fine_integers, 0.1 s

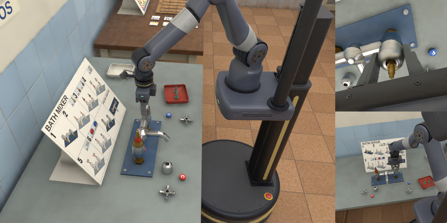R 496 209 951, 0 0 -100, -11 -99 0, 42. Base. Camera 430 1111 1732, -2 -75 -66, -100 1 2
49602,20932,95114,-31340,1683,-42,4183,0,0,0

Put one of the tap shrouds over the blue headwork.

49559,20866,94933,-31334,1679,-36,5704,5,-1,-2
